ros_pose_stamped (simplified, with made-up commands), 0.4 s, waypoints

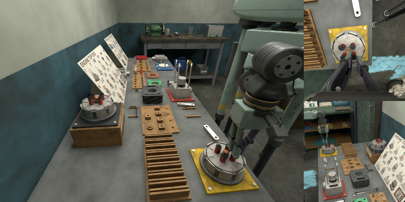R 530 69 109, 0 0 -100, -74 67 0, 12. Base. Camera 903 116 431, -58 -64 -51, -75 67 1
pose: {position: {x: 0.5296, y: 0.0694, z: 0.1087}, orientation: {x: -0.406, y: 0.914, z: 0.001, w: 0.003}}
gripper: {position: 0.0120}
base: {forward: 0.0000, left: 0.0000, turn_left: 0.000}

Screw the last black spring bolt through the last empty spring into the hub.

pose: {position: {x: 0.5286, y: 0.0674, z: 0.1093}, orientation: {x: -0.775, y: 0.631, z: -0.003, w: 0.002}}
gripper: {position: 0.0126}
base: {forward: -0.0001, left: 0.0000, turn_left: 0.000}
